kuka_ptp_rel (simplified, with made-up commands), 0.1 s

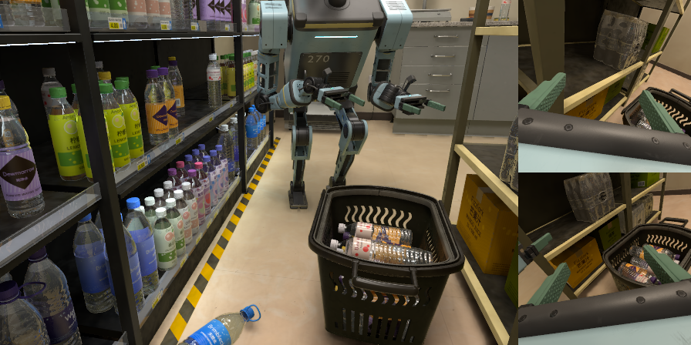R joints 22 6 -42 135 -21 -38 9, 426 18 591, 83 50 -23, 52 -86 0, 110. L joints 11 5 -9 135 -62 -37 60, 465 300 574, 92 37 -11, 37 -93 0, 110. Torso joints 131. Base. Camera 1773 -362 843, -93 3 -35, 3 100 -2

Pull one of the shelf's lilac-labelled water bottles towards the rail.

SET_base({forward 0.0, left 1.1, turn_left -0.44})
